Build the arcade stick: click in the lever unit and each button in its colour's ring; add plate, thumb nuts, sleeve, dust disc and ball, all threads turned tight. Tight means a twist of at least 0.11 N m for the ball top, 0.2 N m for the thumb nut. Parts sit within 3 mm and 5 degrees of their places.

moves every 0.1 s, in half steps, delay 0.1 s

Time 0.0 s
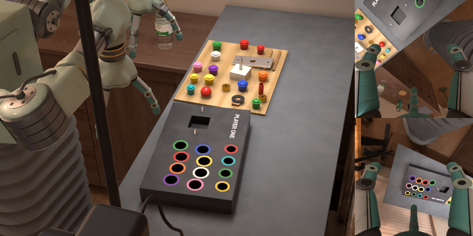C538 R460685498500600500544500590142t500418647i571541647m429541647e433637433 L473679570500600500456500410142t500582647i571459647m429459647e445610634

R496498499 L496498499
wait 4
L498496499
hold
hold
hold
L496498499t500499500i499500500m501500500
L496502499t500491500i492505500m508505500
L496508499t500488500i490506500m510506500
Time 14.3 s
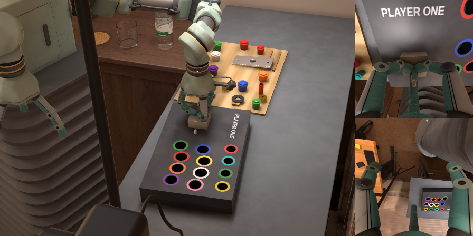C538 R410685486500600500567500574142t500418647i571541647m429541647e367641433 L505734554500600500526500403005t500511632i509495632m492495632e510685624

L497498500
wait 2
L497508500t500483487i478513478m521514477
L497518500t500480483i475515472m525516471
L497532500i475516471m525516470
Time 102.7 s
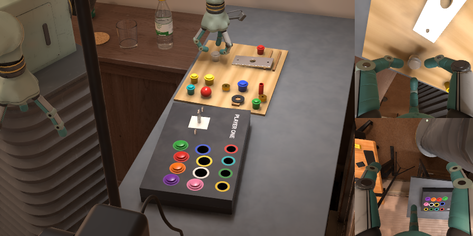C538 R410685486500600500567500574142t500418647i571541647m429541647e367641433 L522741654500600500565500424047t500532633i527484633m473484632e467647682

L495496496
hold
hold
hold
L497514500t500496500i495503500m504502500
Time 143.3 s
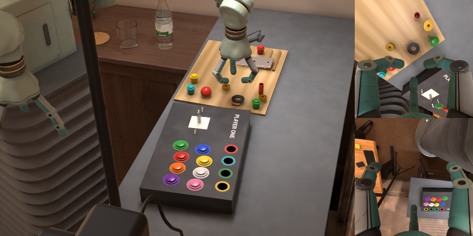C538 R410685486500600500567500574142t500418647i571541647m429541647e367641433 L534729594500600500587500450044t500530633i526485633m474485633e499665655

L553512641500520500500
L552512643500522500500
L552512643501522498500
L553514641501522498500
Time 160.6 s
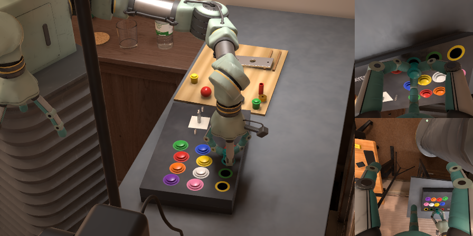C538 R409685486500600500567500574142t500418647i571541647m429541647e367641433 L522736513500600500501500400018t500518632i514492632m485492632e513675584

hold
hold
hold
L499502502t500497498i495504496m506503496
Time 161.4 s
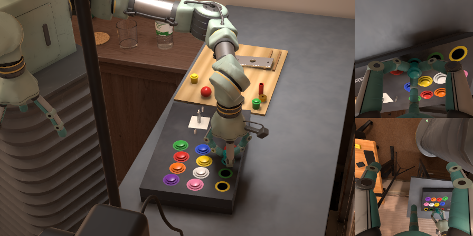C538 R409685486500600500567500574142t500418647i571541647m429541647e367641433 L523737514500600500501500400021t500519632i515492632m484492632e513675584

Lt500504500i503498500m497498500
L499502502
hold
Li502499500m499499500
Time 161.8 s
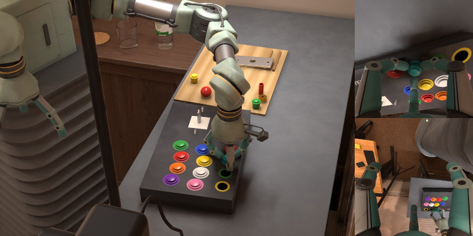C538 R410685486500600500567500574142t500418647i571541647m429541647e367641433 L523739514500600500501500400028t500523632i518490632m481490632e513677584

Li502499500
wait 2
L497484500t500494500i496502500m504502500
L497474500
L497474500
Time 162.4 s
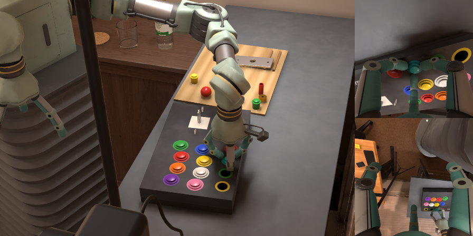C538 R410685486500600500567500574142t500418647i571541647m429541647e367641433 L523738513500600500501500400026t500521632i518489632m482490632e513677584

Lt500497500i496502500m504502500
Lt500497500i496502500m504502500
Lt500497500i496502500
Lt500496500i496502500m504502500
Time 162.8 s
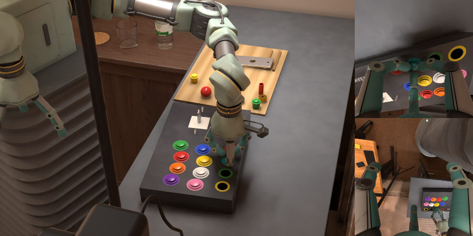C538 R409685486500600500567500574142t500418647i571541647m429541647e367641433 L523736513500600500501500400016t500516632i514492632m486492632e513675584

Lt500496500i496502500m504502500
Lt500496500i496503500
L497502500t500496500i496503500m504502500
L497510500t500496500i496503500m504502500
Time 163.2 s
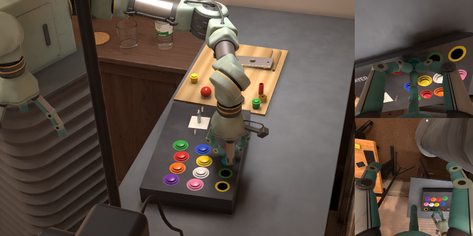C538 R410685486500600500567500574142t500418647i571541647m429541647e367641433 L523736513500600500501500400007t500512632i509494632m490494632e513675584

L499520502t500496500i496502500m504502500
L498528503t500496500i496502500m504503500
L498536503t500496500
L498538503t500497498i495503497m505503497
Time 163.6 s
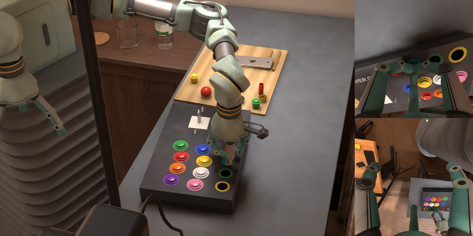C538 R409685486500600500567500574142t500418647i571541647m429541647e367641433 L523737513501600499501499400000t500508632i507496632m493496632e513676584

Lt500489491i484509486m516509486
Lt500481484i476514474m524515474
Lt500479483i474516471m525516472
Lt500481485i474515473m525515474
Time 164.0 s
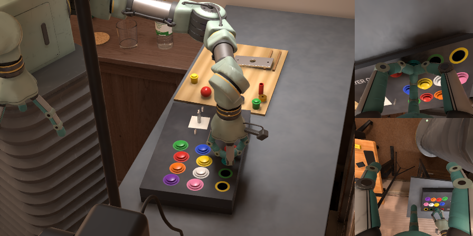C538 R409685486500600500567500574142t500418647i571541647m429541647e367641433 L523738513501600499501499400000t500506629i506496629m494496629e513677583

hold
L498518506t500485487i477514477m522513478
L498496506t500499497i492505492m507505492
L498480509503498502500t500516503i512494502m487493502
L502470517502494501500t500524503i520489503m480489503
L508462536500484500500t500521504e508488529
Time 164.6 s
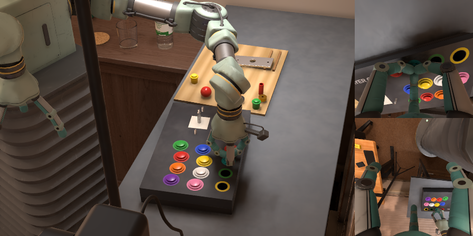C538 R410685485500600500567500574142t500418647i571541647m429541647e367641433 L523738513500600500501500400007t500513630i509495629m490495629e513676583

L517468563500472500500e509498557
L526478588500458500500m495497501
L535490602500452500500
L537496606500448500500i501499500
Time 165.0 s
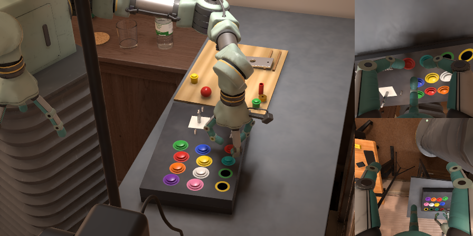C538 R409685486500600500567500574142t500418647i571541647m429541647e367641433 L526733523500600500517500401043t500530633i525486633m475486632e514675591

L538498608500448500500
L537498606500448500500
L536500608500448500500
L536500608500448500500
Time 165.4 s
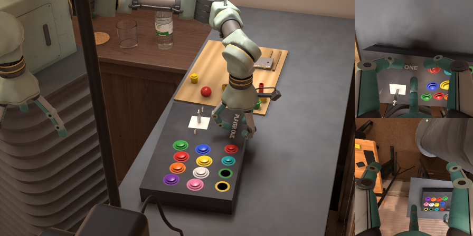C538 R410685486500600500567500574142t500418647i571541647m429541647e367641433 L532733540500600500544500410044t500530633i526485633m474485633e515675607

L536504608500448500500
L537504606500446500500
L536506608502446501500
L537506606501446498500
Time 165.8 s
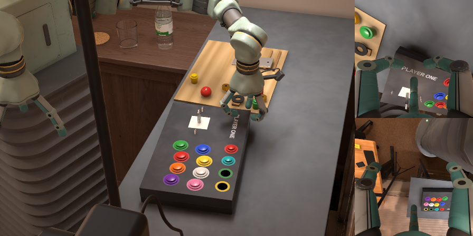C538 R410685486500600500567500574142t500418647i571541647m429541647e367641433 L538734557500600499568500427044t500530633i526485633m474485633e513675621

L536508608501448498500
L537510606501448498500
L535516605500450500500
L529522590500456500500
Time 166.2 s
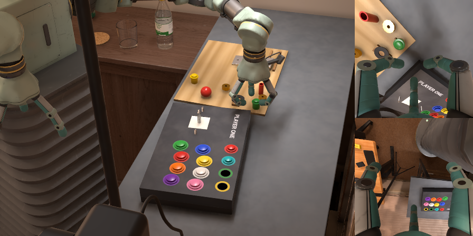C538 R410685486500600500567500574142t500418647i571541647m429541647e367641433 L545736574500600500586500449044t500530633i526485633m474485633e509675634

L522528567500468500500
L512526540500480500500
L504518518
hold
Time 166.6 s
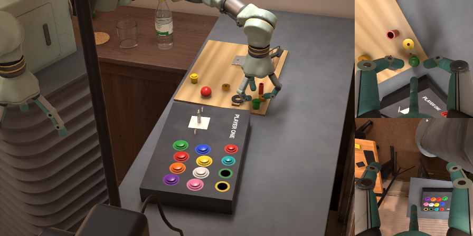C538 R410685486500600500567500574142t500418647i571541647m429541647e367641433 L549740584500600500594500465044t500530633i526485633m474485633e506675641

hold
hold
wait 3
L497498498
hold
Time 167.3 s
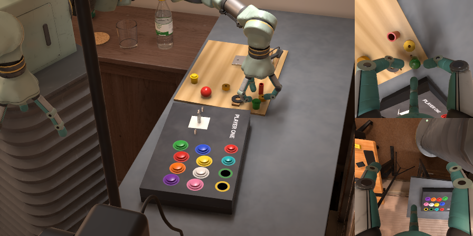C538 R410685486500600500567500574142t500418647i571541647m429541647e367641433 L549741585500600500594500466044t500530633i526485633m474485633e506675641

hold
L496496499
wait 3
L497512500t500494500i496502500m504502500
L496528499
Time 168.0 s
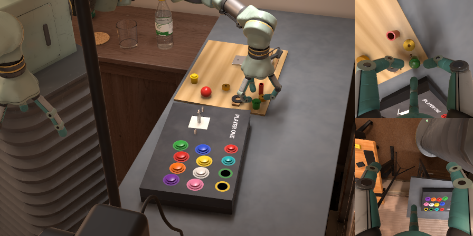C538 R410685486500600500567500574142t500418647i571541647m429541647e367641433 L548741584500600500594500466044t500530633i526485633m474485633e506675641

L496538499i496503500m504502500
L496536499t500497500i496503500m504502500
L496524499t500497500i496503500m504502500
L497514500i495502500m504502500
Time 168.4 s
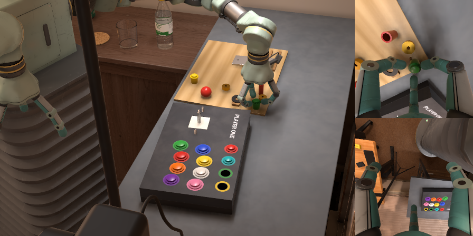C538 R410685486500600500567500574142t500418647i571541647m429541647e367641433 L548746584500600500594500466033t500524633i522488633m478488633e506678640

L497506500t500497500i495502500m504503500
L497498500t500497500i495502500m504503500
L496482499t500497500i496503500m504503500
L495464494t500496500i496503500m505502500
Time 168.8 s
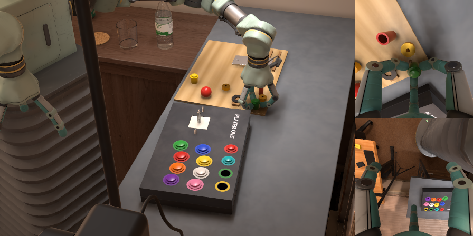C538 R410685486500600500567500574142t500418647i571541647m429541647e367641433 L548749584500600500594500466023t500520633i516490633m483490633e506679640

L490434480501498498500t500500499i498501499m502501499
L483412457500496500500t500497497i495503496m505503496
L472408425500492500500t500495495i491505493m508505493
L463418401500490500500t500494496
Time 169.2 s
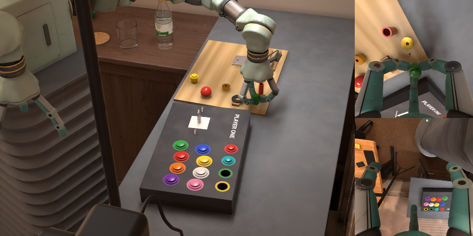C538 R410685486500600500567500574142t500418647i571541647m429541647e367641433 L548743583500600500594500466021t500520633i515491633m485491633e506676640

L456440380500490500500m508504495
L453456371500488500500t500495498
L451472367500488500500
L449482363500488500500
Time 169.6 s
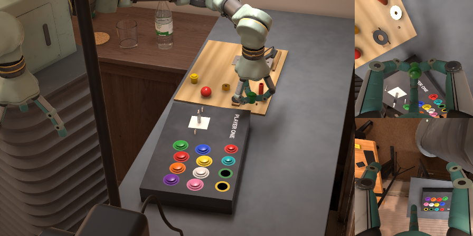C538 R410685486500600500567500574142t500418647i571541647m429541647e367641433 L542730565500600500596500472018t500519631i514492632m485492631e511674629

L448490364500488500500
L449494363500488500500
L449496363500488500500
L449498363500488500500
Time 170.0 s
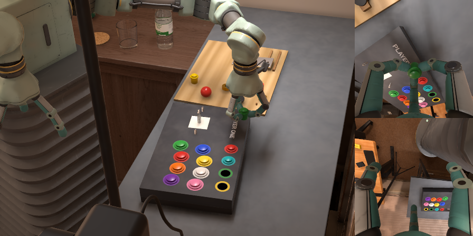C538 R410685486500600500567500574142t500418647i571541647m429541647e367641433 L534728543500600500598500479018t500519632i514492632m485492631e514676611

L449502363500488500500
L449504365500486500500
L450510368498488499500
L452514375498488499500e475492372
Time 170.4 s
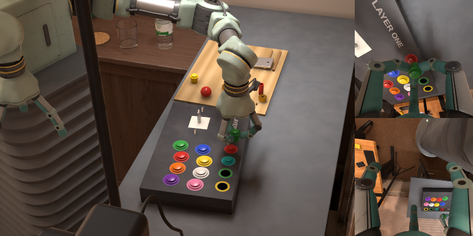C538 R410685486500600500567500574142t500418647i571541647m429541647e367641433 L526729521500600500599500485018t500519632i514492632m485492631e514678590

L463520401498492499500
L474524432498494499500
L486524466
L493522487
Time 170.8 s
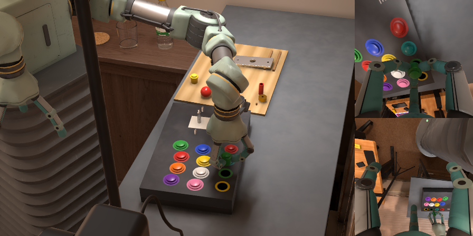C538 R409685486500600500567500574142t500418647i571541647m429541647e367641433 L520732504500600500600500491018t500519632i514492632m485492631e510677574

L497514498
hold
hold
hold
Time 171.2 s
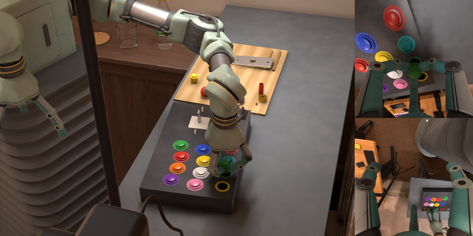C538 R409685486500600500567500574142t500418647i571541647m429541647e367641433 L519735502500600500600500491018t500519632i514492632m485492631e509679572

hold
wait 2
L501498506
Lm507505496
hold
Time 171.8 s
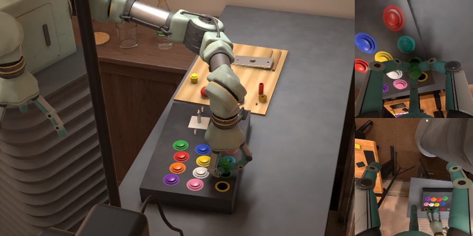C538 R409685486500600500567500574142t500418647i571541647m429541647e367641433 L519735502500600500600500491018t500519632i514492632m485492631e509679572

hold
hold
L499502502t500498499i496502498m504502498
L500508503502498501500t500500499i499500500m501500500
L500516503t500502500i501499500m499499500
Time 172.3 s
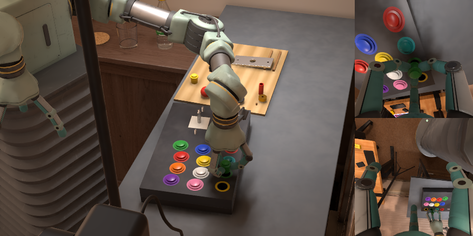C538 R409685486500600500567500574142t500418647i571541647m429541647e367641433 L520735502500600500600500491018t500519632i514492632m485492632e509679572

L500520503t500503500i502499500m498499500
L499516502t500504500i503498499m497498499
hold
Lt500501500i502499500m498499500
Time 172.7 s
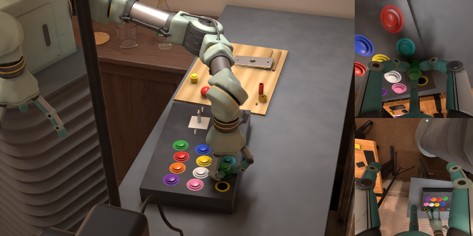C538 R409685486500600500567500574142t500418647i571541647m429541647e367641433 L520739502499600500600501492024t500522632i516491632m483491632e509681572

L498498503
hold
Li502499500
Lm499499500
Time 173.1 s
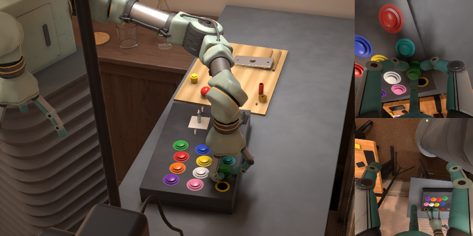C538 R409685486500600500567500574142t500418647i571541647m429541647e367641433 L520739502500600500600500492027t500523632i518490632m481490632e508681572

Li502499501
Lt500500501m499499501
Lm499499501
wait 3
L499486502t500495500i496503500m505502500
L498474499
L498474499t500495500i496503500m505502500
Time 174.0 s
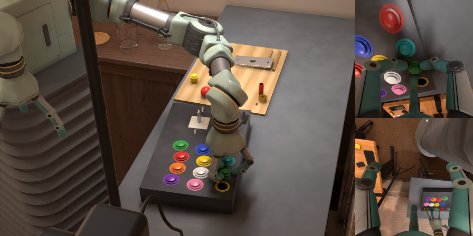C538 R409685486500600500567500574142t500418647i571541647m429541647e367641433 L520739502500600500600501492029t500522633i519489633m480489633e509681572

Lt500496500i495502500m505503500
Lt500497500i495502500m504503500
Lt500496500i495502500m505503500
Lt500496500i495503500m505503500
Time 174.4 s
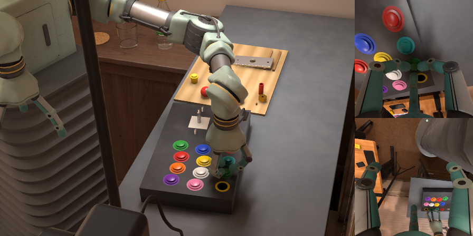C538 R409685486500600500567500574142t500418647i571541647m429541647e367641433 L520736502500600500600500492016t500516633i514492633m486492633e509679572

Lt500496500i496503500m505503500
Lt500495500i495503500m505503500
L499502502t500495500i495503500m505503500
L498510503t500495500i495503500m505503500
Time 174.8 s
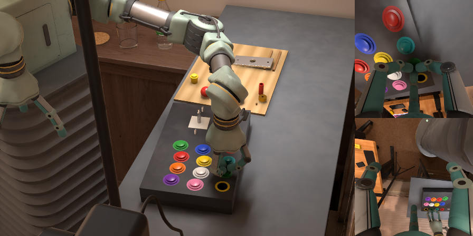C538 R409685486500600500567500574142t500418647i571541647m429541647e367641433 L520736502500600500600500492004t500511633i508495633m492495633e509679572

L498520503t500495499m504502499
L498528503t500498498i496502497m504502497
L499538504t500493495i490505492m510505492
L500540503t500485488i480511481m520511481
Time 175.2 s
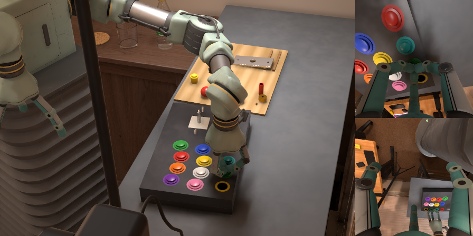C538 R409685486500600500567500574142t500418647i571541647m429541647e367641433 L520737502500600500600500492000t500508633i507497633m493497633e509680572

L500536503t500478481i472515469m528515469
Lt500478482i472515469m527516469
Lt500479483i472515470m527516470
hold
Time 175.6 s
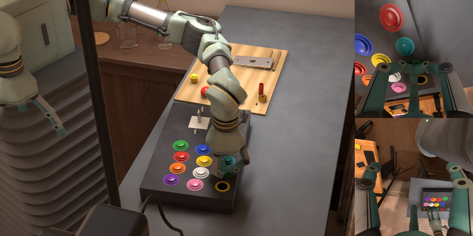C538 R409685486500600500567500574142t500418647i571541647m429541647e367641433 L520738502500600499600500492000t500506630i506497630m495497630e508681571

hold
L499510504t500483486i476513475m524514475
L499488504t500498496i491504490m508505490
L497472508t500515502i512492500m487493500
L496456515t500523503i520487502m479488502
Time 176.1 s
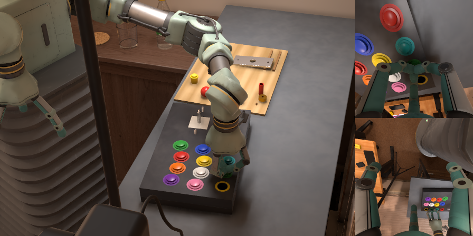C538 R409685486500600500567500574142t500418647i571541647m429541647e367641433 L520738502500600500600500492000t500507630i506498630m495497630e508680571

L490440545t500521504
L484436581
L482442612t500504500
L480456631
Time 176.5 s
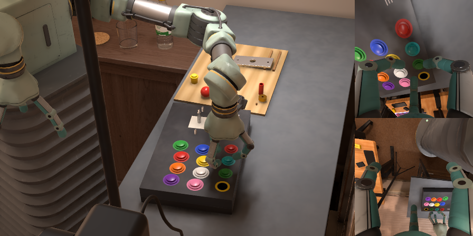C538 R409685486500600500567500574142t500418647i571541647m429541647e367641433 L519729509500600500600500492042t500529633i525485632m475486633e511676577

L480470638500500500500
L479482643e510500631
L477486641e502502632
L476490643e493502634
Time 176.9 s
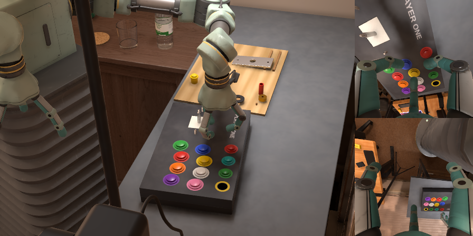C538 R410685486500600500567500574142t500418647i571541647m429541647e367641433 L516725527500600500600500492044t500530633i526485632m474485633e515674598

L476492643
L478496644
L478498644
L476500643
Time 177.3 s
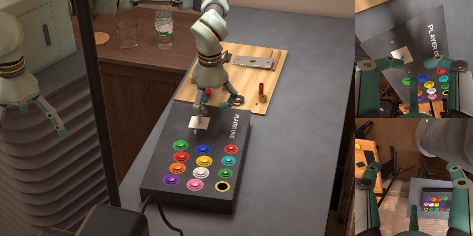C538 R410685486500600500567500574142t500418647i571541647m429541647e367641433 L513724553500600499600500492044t500530633i526485632m474485633e513674620

L476500643
L476502643
L476504643
L476506643
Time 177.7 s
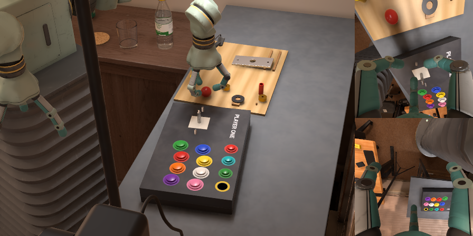C538 R410685486500600500567500574142t500418647i571541647m429541647e367641433 L509725575500600500600500492044t500530633i526485632m474485633e506670643

L477510641
L476514640
L477522639
L477532636
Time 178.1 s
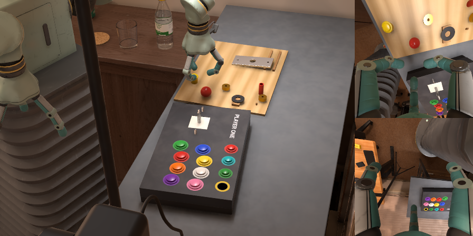C538 R410685486500600500567500574142t500418647i571541647m429541647e367641433 L506727598500600500600500492044t500530633i526485632m474485633e492661664

L478546627
L480560611
L486562577
L492554544
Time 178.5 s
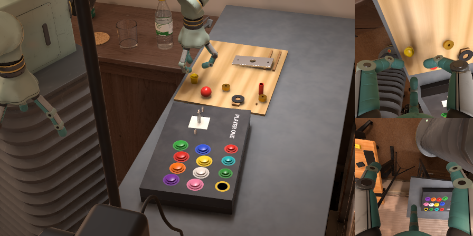C538 R410685486500600500567500574142t500418647i571541647m429541647e367641433 L503735618500600500600500492044t500530633i526485632m474485633e477650676

L495536519
L496518505
hold
hold
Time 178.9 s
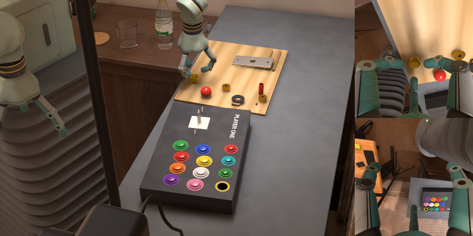C538 R410685486500600500567500574142t500418647i571541647m429541647e367641433 L503741622500600500600500492044t500530633i526485632m474485633e475649678

L497498500
hold
hold
hold
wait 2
